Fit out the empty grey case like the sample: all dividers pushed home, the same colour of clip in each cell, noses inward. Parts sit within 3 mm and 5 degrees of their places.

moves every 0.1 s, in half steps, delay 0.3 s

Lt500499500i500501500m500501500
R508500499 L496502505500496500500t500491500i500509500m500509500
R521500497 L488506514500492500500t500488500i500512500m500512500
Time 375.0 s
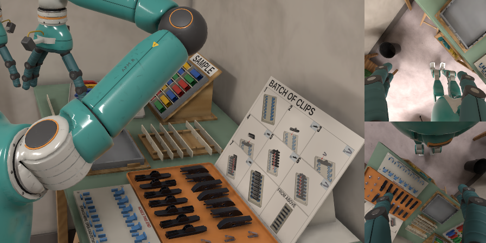C524 R436612538499600500413499549126t500425646i512574647m488574647e504569508 L385628602501600500588499452126t500575645i512426647m488426647e312584589

R545500494 L477512527502484501500t500489500i500511500m500511500
R569500490 L463520540500474503500t500492500i500511500m500511500
R583500489 L456524549502466504500t500493500i500511500m500511500
R590500487 L453524555502464504500t500494500i500511500m500511500
R593502487e544526433 L451524558502464504500t500494500i500511500m500511500
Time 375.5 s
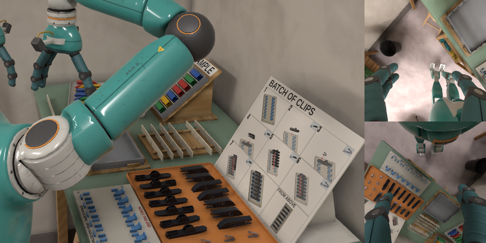C524 R443612537499600501413499549126t500425646i512574647m488574647e508571505 L381630607500600500592500460107t500563646i512439647m488439647e310585588

R593500487e538524430 L449526557502464504500t500494500i500511500m500511500
R591500488e532524435 L451526555500462503500t500493500i500511500m500511500
R591500488 L451526555500464503500t500492500i500511500m500511500
R590500487 L451526558502464504500t500491500i500512500m500512500
R587500487 L451526558500464506500t500491500i500512500m500512500
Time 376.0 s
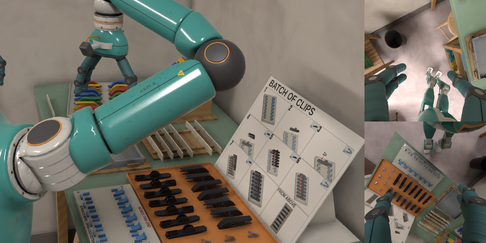C524 R468612534499600501413498549126t500425646i512574647m488574647e521578488 L368637622496600500600504493080t500553646i512456647m488456647e305589586

R570500489498500499500 L451526558499464504500t500491500i500512500m500512500
R548500493 L451526555500462503500t500490500i500513500m500513500
R525500498 L451524555500464503500t500489500i500513500m500513500e508502506
L455524553499466504500t500488500i500513500m500513500
L464518543500472503500t500487499i500506499m500506499
